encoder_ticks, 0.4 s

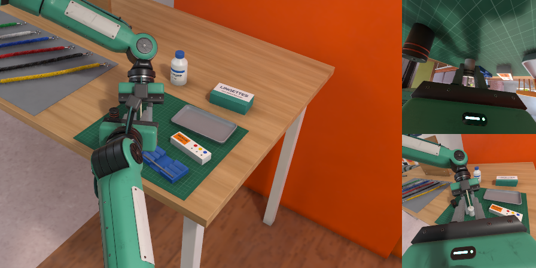R joints 53 -9 -84 96 -157 34 31, 379 394 934, 14 95 -26, 99 -15 1, 22. L joints 98 96 -123 105 133 -66 79, 383 461 828, 0 -72 -70, 100 0 -1, 24. Torso joints 584. Camera 415 -377 1552, 11 75 -65, 99 -8 7
2651,1945,1096,3144,261,2432,2396,22,3163,3141,647,3239,3556,1296,2949,24,584

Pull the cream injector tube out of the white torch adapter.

2646,1923,1093,3112,258,2422,2390,22,3160,3140,645,3238,3558,1300,2945,0,584
